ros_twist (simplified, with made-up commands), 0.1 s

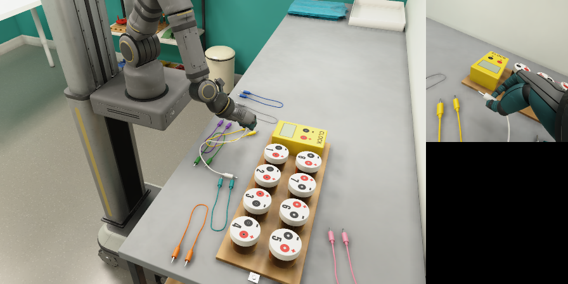R 428 -10 94, 1 46 -89, 100 -3 0, 2, tips 15 29 104, 14 49 105, 6 38 53. Base. Camera 658 -839 730, -30 71 -63, 92 38 -1

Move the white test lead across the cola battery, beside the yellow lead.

twist: {linear: {x: 0.016, y: 0.057, z: -0.135}, angular: {x: 0.00, y: 0.00, z: 0.00}}
gripper: {position: 0.000}
thumb: {thumb_x: 0.000, thumb_y: 0.000, thumb_z: 0.000}
index: {index_x: 0.000, index_y: 0.000, index_z: 0.000}
middle: {middle_x: 0.000, middle_y: 0.000, middle_z: 0.000}
cmd_vel: {linear: {x: 0.000, y: 0.000}, angular: {z: 0.00}}
